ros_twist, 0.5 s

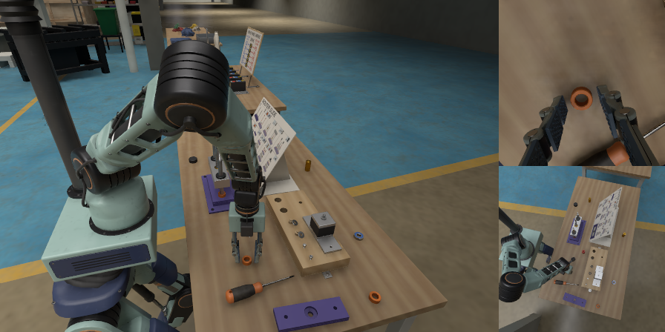R 338 -43 30, 0 0 -100, 96 -27 0, 44. Base. Camera 194 -592 699, 22 82 -53, 96 -26 0

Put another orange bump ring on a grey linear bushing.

twist: {linear: {x: 0.000, y: 0.000, z: -0.010}, angular: {x: 0.00, y: 0.00, z: 0.00}}
gripper: {position: 0.016}
cmd_vel: {linear: {x: 0.000, y: 0.000}, angular: {z: 0.000}}
